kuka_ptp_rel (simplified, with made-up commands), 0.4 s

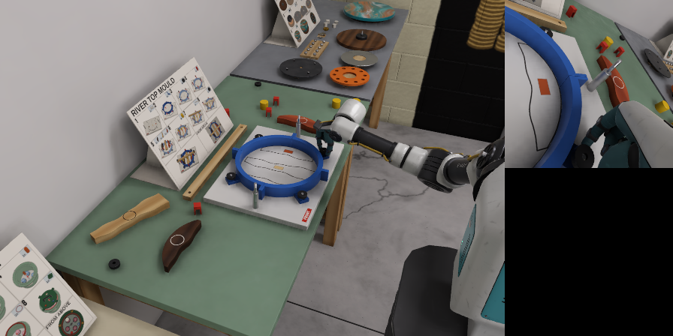R joints 20 46 74 23 -66 36, 480 -624 52, -1 0 -100, 71 -70 -1, 13, tips 12 27 125, 18 65 126, 7 45 69, -10 41 63, -21 40 56. Torso joints 371. Base. Camera 203 648 970, 31 -72 -61, -92 -39 -1

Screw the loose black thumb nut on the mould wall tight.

GRIP(17.8)
SET_thumb({thumb_x -0.9, thumb_y -18.7, thumb_z 3.9})
SET_index({index_x -2.5, index_y 17.9, index_z 3.7})
